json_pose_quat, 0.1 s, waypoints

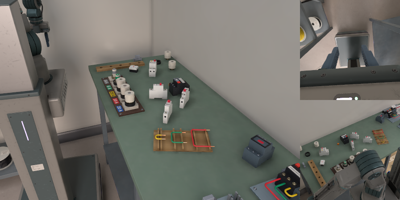R 415 3 938, 0 1 -100, 1 -100 -1, 52. Base. Camera -997 -293 1378, 83 -19 -52, -22 -98 0
{"arm": {"position": [0.415, 0.003, 0.938], "rotation": [0.003, -1.000, -0.003, -0.001], "gripper": 0.052}, "base": [0.000, 0.000, 0.000]}

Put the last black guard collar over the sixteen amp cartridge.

{"arm": {"position": [0.415, 0.003, 0.937], "rotation": [0.002, -1.000, 0.005, -0.001]}, "base": [0.000, 0.000, 0.001]}
